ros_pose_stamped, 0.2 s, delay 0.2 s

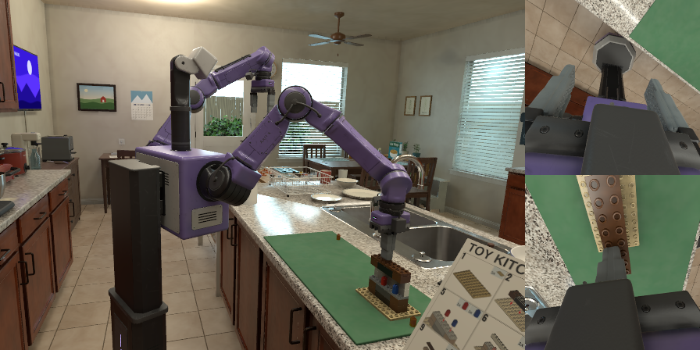R 367 -578 140, -1 0 -100, -92 39 0, 0. L 479 96 526, 0 0 -100, 0 -100 0, 94. Base. Camera -520 -1046 523, 65 74 -18, 75 -66 3
right_pose: {position: {x: 0.3665, y: -0.5781, z: 0.1401}, orientation: {x: 0.551, y: -0.835, z: 0.000, w: 0.003}}
right_gripper: {position: 0.0000}
left_pose: {position: {x: 0.4787, y: 0.0965, z: 0.5260}, orientation: {x: 1.000, y: 0.000, z: 0.001, w: 0.001}}
left_gripper: {position: 0.0940}
base: {forward: 0.0000, left: 0.0000, turn_left: 0.000}

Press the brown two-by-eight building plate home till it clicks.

right_pose: {position: {x: 0.3552, y: -0.6019, z: 0.1487}, orientation: {x: 0.551, y: -0.835, z: -0.004, w: 0.002}}
right_gripper: {position: 0.0003}
left_pose: {position: {x: 0.4805, y: 0.0946, z: 0.5259}, orientation: {x: 1.000, y: 0.000, z: 0.000, w: 0.000}}
base: {forward: 0.0001, left: 0.0000, turn_left: 0.000}
